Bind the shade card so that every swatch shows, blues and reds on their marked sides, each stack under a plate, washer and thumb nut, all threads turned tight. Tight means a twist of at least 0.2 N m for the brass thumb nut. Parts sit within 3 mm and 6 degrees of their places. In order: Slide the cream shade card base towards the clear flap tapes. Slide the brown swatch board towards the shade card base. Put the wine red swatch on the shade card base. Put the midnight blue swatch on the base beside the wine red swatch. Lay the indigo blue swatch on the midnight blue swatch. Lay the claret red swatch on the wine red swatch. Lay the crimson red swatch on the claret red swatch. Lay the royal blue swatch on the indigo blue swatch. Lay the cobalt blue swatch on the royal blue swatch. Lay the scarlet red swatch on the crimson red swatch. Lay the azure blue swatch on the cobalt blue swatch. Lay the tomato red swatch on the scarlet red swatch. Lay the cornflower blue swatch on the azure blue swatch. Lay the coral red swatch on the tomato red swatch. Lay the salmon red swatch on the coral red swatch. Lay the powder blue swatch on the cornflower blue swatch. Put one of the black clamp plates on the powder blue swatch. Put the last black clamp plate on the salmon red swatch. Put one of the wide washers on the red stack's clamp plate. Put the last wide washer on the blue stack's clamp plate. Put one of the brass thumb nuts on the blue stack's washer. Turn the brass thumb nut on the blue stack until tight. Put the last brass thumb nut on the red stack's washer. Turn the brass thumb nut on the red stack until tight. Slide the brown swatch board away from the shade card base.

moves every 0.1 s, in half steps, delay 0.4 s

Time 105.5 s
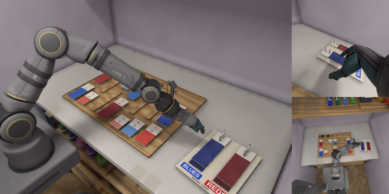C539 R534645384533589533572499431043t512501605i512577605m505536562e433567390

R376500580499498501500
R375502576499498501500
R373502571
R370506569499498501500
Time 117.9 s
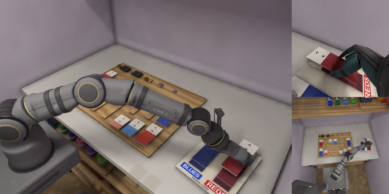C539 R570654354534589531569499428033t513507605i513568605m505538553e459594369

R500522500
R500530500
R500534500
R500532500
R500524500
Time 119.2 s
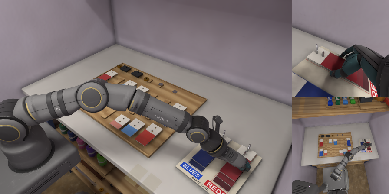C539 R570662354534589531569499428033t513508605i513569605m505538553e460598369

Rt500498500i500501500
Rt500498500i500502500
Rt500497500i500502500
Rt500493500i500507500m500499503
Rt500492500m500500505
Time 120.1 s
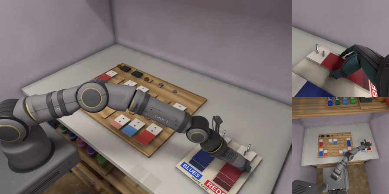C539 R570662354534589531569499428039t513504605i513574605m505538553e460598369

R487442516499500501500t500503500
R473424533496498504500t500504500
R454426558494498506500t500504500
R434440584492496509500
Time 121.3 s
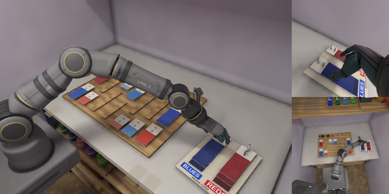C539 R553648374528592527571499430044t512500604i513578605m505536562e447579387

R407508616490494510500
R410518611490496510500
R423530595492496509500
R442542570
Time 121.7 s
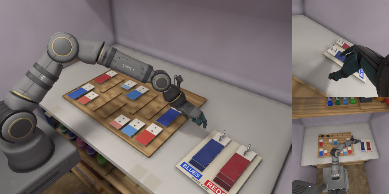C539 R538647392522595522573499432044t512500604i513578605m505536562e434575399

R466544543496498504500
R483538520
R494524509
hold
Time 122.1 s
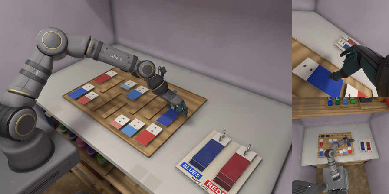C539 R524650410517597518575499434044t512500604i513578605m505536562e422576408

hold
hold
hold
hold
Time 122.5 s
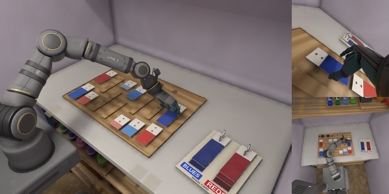C539 R519656415515597516576499435044t512500604i513578605m505536562e420579412

hold
R501500499
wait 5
R501508499
R500518497
R500526497
R500528497
R501524499
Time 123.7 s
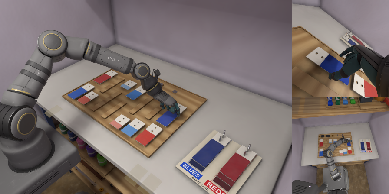C539 R519656415515597516576499435044t512500604i513578605m505536562e420579412

R501518499
hold
hold
hold
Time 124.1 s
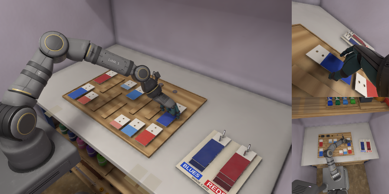C539 R519660415515597516576499435044t512500604i513578605m505536562e421581413

hold
Rt500506500i499495500
Rt500508500i499494500
Rt500505500i500495500
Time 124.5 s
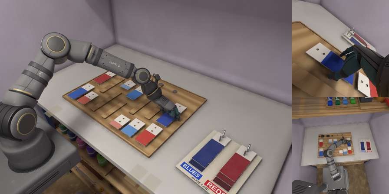C539 R519662415515597516576499435044t512500604i513578605m505536562e421582413

Rt500501500i500499500
Rt500504500i500495500
hold
Rt501500500i500499500
Rt501504500i501496500m500500499
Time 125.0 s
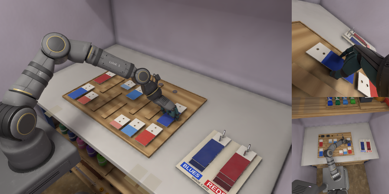C539 R519662415515597516576499435036t512506604i513572605m505536562e421582413

Rt501511500i501490500m500500498
Rt500516499i501485499m500500497
Rm500500497
Rt500516498i501484498m500500497
Rm500500497
hold
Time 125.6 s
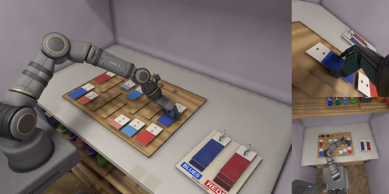C539 R519662415515597516576499435033t513508605i513570606m505536561e421582413

Rm500500497
hold
R500496500
R501478499m500500498
R506456494
R515432479501502499500
R531420460501504499500m500501499
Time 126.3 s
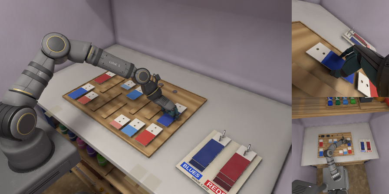C539 R519662415515597516576499435032t513509605i513570606m505536555e421582413

R551428435501506499500
R567444412501506499500
R582466395501506499500
R586482385501506499500
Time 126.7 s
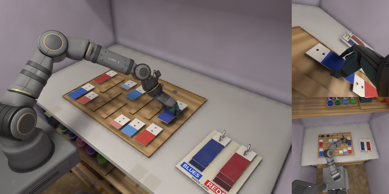C539 R521655414516597517575499434032t513509605i513570606m505537553e421579412

R589494382501506499500
R589498382503506497500
R589500385503506497500
R583502391503506497500
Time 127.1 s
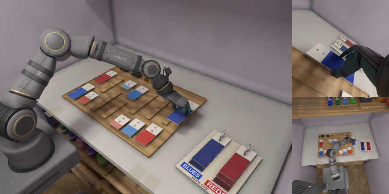C539 R531647401517597517573499432032t513509605i513570606m505537553e427575405

R569506408
R553510426
R534512455
R518514476
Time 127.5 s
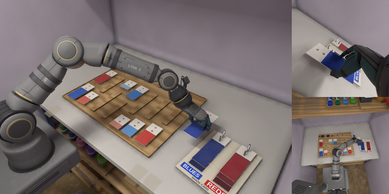C539 R545647382518597517571499430032t513509605i513570606m505537553e439578396

R507514493
R501512499
hold
hold
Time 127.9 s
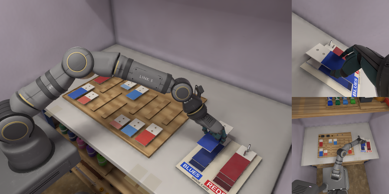C539 R553648371519597518570500428032t512509605i513570606m505537553e448583388

hold
hold
hold
hold
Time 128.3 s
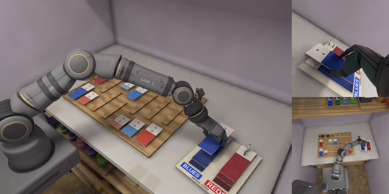C539 R554650371519597518570499429032t512509605i513570606m505537553e449584387

hold
R499504501500502500500
R497508503501504499500
R497512503
R499512501
R500510500
R501508499
R499506499
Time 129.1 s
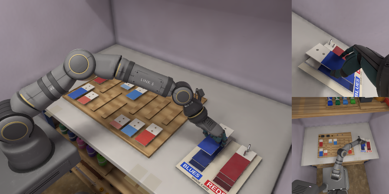C539 R553651371519597518569499428032t512509605i513570606m505537553e449584388

hold
R499504501
R497504503
R500506503
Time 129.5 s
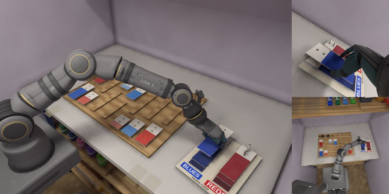C539 R553652371520596518569499427032t512509605i513570606m505537553e450585388

R500504500
R501504499
R501504499
hold
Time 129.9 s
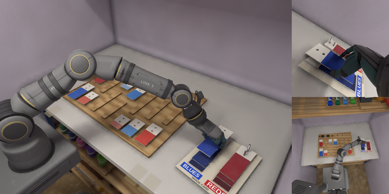C539 R553653371520596518569499427032t512509605i513570606m505537553e450585388

hold
hold
hold
R500502500
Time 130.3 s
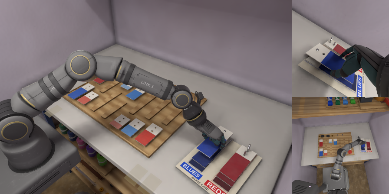C539 R553654371520596518569499427032t512509605i513570606m505537553e450585388

R500508500
R500516500
R500522500
R500530500
R500534500
R500532500
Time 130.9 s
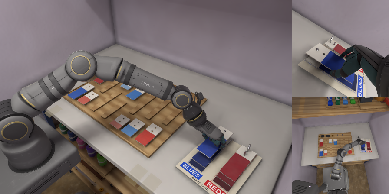C539 R553654371520596518569499427032t512509605i513570606m505537553e450586388

R500524500
R500516500
hold
hold
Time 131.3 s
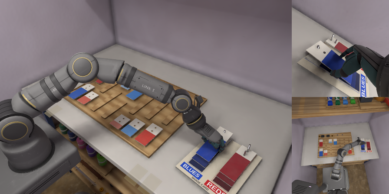C539 R553659371520596518569499427032t513509605i513570606m505537553e451588389

hold
Rt500508500i501492500
Rt500501500i500500501
Rt500499500i500501500
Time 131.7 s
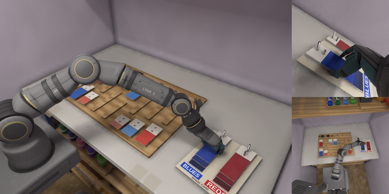C539 R553662371520596518569499427032t512509604i513570605m505537553e451589389

Rt500498500i500501500
Rt500498500i500502500
Rt500497500i500503500
Rt500494500i500505500m500499503
Rt500493500m500499506
Rt500493500m500499507
Rm500500505
R497486503m500500504
R496466504
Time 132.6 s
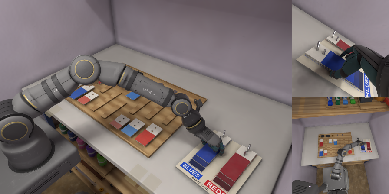C539 R553662371520596518569499427038t513505605i513574606m505537553e451589389

R482440513t500502500
R459424524500498500500t500503500
R431424544
R403442561499498501500
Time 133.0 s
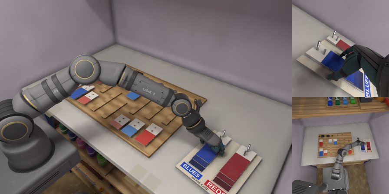C539 R553662371520596518569499427046t513498605i513577606m505536560e451589389

R383466576499498501500
R372484581
R367494583499496501500
R367498583
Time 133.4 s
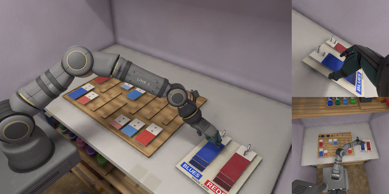C539 R549652374520596518569499428043t513500605i513577606m505536562e446581391

R366500584
R366502584499498504500
R366502584499498504500
R367502583
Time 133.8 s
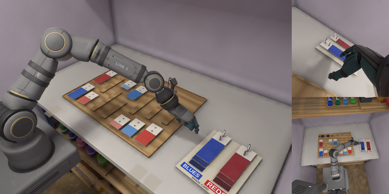C539 R530647386520596518570499429043t513501605i513577606m505536562e429571400

R367500583499496501500
R367500583
R367498583
R367500583499498501500
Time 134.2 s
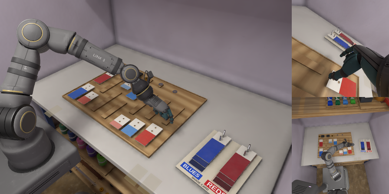C539 R509648399518597518571499430043t513501605i513577606m505536562e410567406

R367500583499498501500e391510476
R369500584499496501500e399512471
R369500584
R369498584
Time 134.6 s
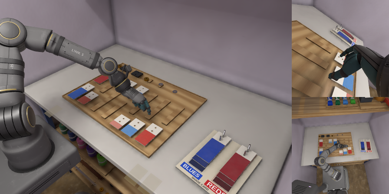C539 R488648412518597518573499431043t513501605i513577606m505536562e390567407

R369500584499498501500
R369500584499496501500
R369500584
R369500584500496503500
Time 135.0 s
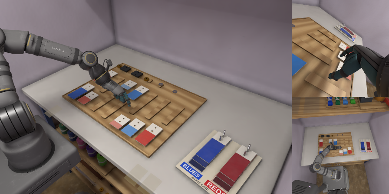C539 R467648425518597517574499432043t513501605i513577606m505536562e373570403

R369500584
R369502581499496504500
R373508580
R376518577
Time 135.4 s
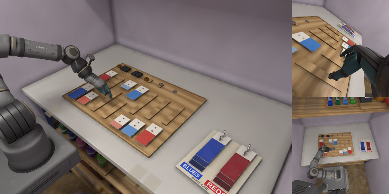C539 R446648438517597517575498433043t513501605i513577606m505536562e362573399

R394530567499498501500
R421542551
R452546531
R477538514
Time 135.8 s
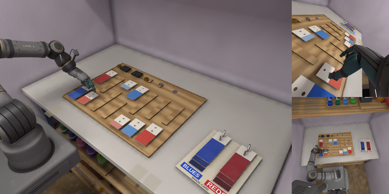C539 R425648451516597517576499435043t513501605i513577606m505536562e355578397

R492524506
hold
hold
hold
